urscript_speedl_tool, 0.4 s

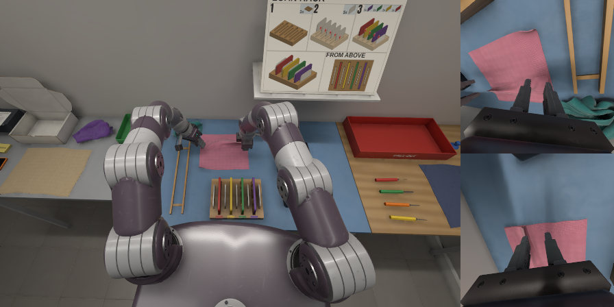R 75 808 567, 2 97 25, 1 25 -97, 32. L -147 807 570, 35 93 8, -85 28 45, 27. Base. Head 5 57. Camera 1676, 0 84 54, 100 0 0

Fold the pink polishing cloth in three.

speedl(in_tool([0.005, 0.056, -0.022, -0.26, -0.02, 0.00]), a=5) # right
rq_move(170) # right
speedl(in_tool([0.029, -0.034, -0.016, -0.09, 0.21, 0.65]), a=5) # left
rq_move(170) # left
set_base([0.000, 0.000, 0.000])
set_head([0.00, 0.00])
